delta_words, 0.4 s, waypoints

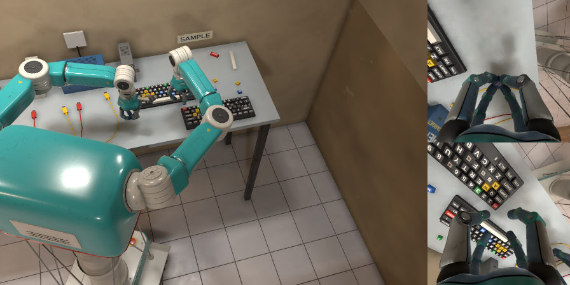R -67 1262 1054, 0 100 0, -97 1 -25, 44, tips 0 -29 123, 29 0 124, 0 29 123, -29 0 123. L -261 1297 978, 1 100 -1, 67 -1 -74, 11, tips 0 11 123, 12 0 122, 0 -13 122, -13 0 122. Base. Camera 2194, 4 83 55, 100 -5 0

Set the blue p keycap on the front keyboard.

R right 1 up 1 near 2 tipaway 0 open 1t500500500i500500500m500500500r500500500 L right 1 up 1 near 3 tipaway 0 close 11t500497498i496500498m500504498r505500498 B459508439
